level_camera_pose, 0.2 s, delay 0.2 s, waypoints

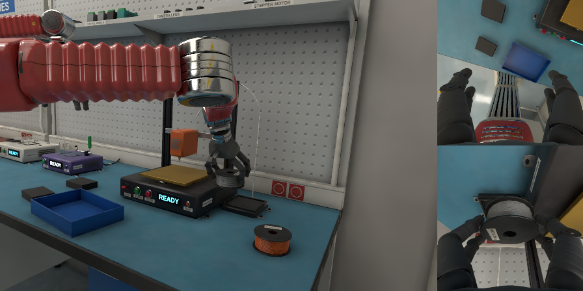R 49 239 922, 23 87 45, -90 0 44, 86, tips 19 -52 147, 18 50 146, -18 51 147, -18 -53 146. L -487 43 902, 0 100 0, 98 0 -21, 126, tips 18 74 147, 18 -74 147, -18 -74 147, -18 74 147. Camera 1226, 1 15 99, 100 -6 0
R512560480523587545410500544086t500500500i500500500m500500500r500500500 L378511476500600500598500479126t500500500i500500500m500500500r500500500

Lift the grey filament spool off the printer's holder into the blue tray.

R500554474520587545409500540072t500530497i500456491m500456492r500546492 L378510475500600500598500479126
